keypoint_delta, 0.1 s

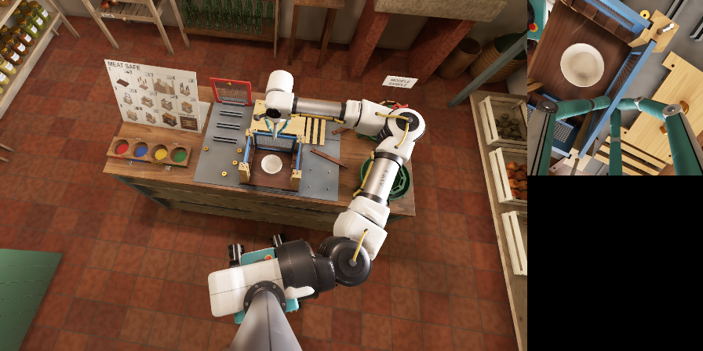R 47 888 526, 0 100 1, 13 -1 99, 6, tips 0 -13 199, 5 5 199, -6 5 199. Base. Camera 1072, 0 93 36, 100 0 0

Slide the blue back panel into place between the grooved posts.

R500500500499500491501500509t500495500i506503500m494503500 B500500500
